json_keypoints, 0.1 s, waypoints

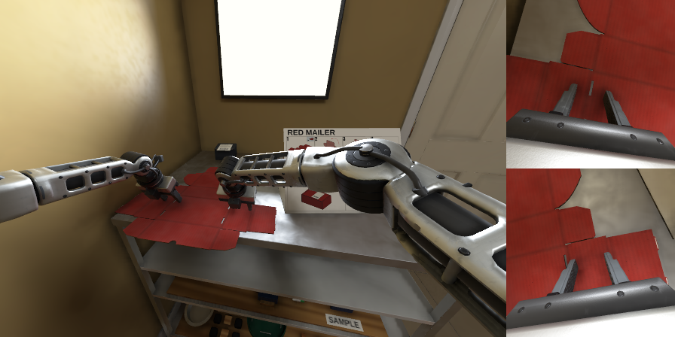R 610 26 883, 46 -9 -88, -20 -98 0, 50. L 663 290 882, 46 -10 -88, -20 -98 0, 50. Base. Camera 132 -2 1255, 90 -2 -43, -3 -100 0
{"right": {"points": [554.7, 36.9, 988.7, 617.1, 59.7, 882.9, 603.3, -8.6, 883.0]}, "left": {"points": [608.1, 301.2, 988.3, 656.3, 255.4, 882.5, 670.4, 323.7, 882.3]}, "base": [0.0, 0.0, 0.000]}

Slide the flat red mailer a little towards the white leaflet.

{"right": {"points": [554.7, 36.8, 980.0, 617.2, 59.5, 874.2, 603.4, -8.8, 874.3]}, "left": {"points": [608.0, 302.5, 978.9, 656.2, 255.5, 873.7, 670.8, 323.7, 873.0]}, "base": [0.0, 0.0, -0.001]}
